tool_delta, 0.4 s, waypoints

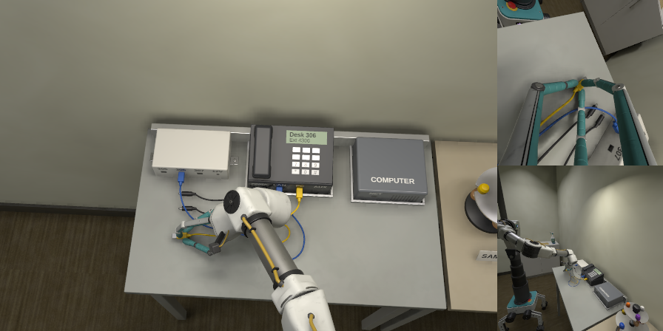R -171 1232 347, -69 73 1, -35 -34 87, 10, tips 0 -11 200, 8 4 200, -10 9 199. Base. Camera 1248, -1 92 40, 100 1 0

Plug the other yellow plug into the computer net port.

R499499501500500500490t500510497i494500499m510487494 B500500500
